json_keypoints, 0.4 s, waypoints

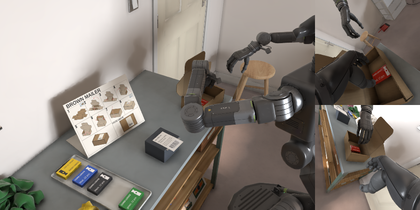R 518 -130 911, 7 16 -99, 41 90 17, 61, tips 15 9 125, 22 85 125, 3 84 125, -13 85 122, -28 87 109. L 511 115 892, 22 -1 -98, -19 98 -6, 61, tips 15 -9 124, 21 -85 126, 4 -84 126, -13 -85 122, -28 -87 109. Base. Camera -459 1198 1831, 64 -50 -59, -61 -79 0
{"right": {"points": [509.8, -148.6, 1029.6, 501.8, -166.0, 904.4, 534.5, -93.6, 918.2], "thumb": [15.1, 9.0, 124.7], "index": [21.5, 84.6, 125.2], "middle": [3.5, 84.5, 125.2], "ring": [-12.7, 84.8, 122.0], "little": [-27.6, 86.5, 108.9]}, "left": {"points": [484.9, 117.1, 1009.0, 503.3, 154.9, 889.6, 518.5, 75.7, 894.1], "thumb": [15.3, -8.5, 124.5], "index": [21.4, -84.6, 125.9], "middle": [4.4, -84.1, 125.7], "ring": [-12.7, -85.0, 121.6], "little": [-27.7, -86.9, 109.3]}, "base": [0.0, 0.0, 0.000]}

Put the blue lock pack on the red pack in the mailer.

{"right": {"points": [509.1, -147.9, 1029.2, 501.2, -165.5, 904.0, 533.8, -93.0, 917.8], "thumb": [15.2, 9.1, 124.7], "index": [21.5, 84.8, 125.2], "middle": [3.5, 84.6, 125.2], "ring": [-12.7, 85.0, 122.0], "little": [-27.3, 86.4, 108.9]}, "left": {"points": [396.3, 117.0, 1025.5, 414.3, 155.4, 906.2, 428.8, 76.1, 910.2], "thumb": [15.2, -8.9, 124.5], "index": [21.4, -85.4, 125.9], "middle": [4.4, -84.8, 125.7], "ring": [-12.8, -84.9, 121.6], "little": [-27.6, -86.9, 109.3]}, "base": [0.0, 0.1, 0.000]}
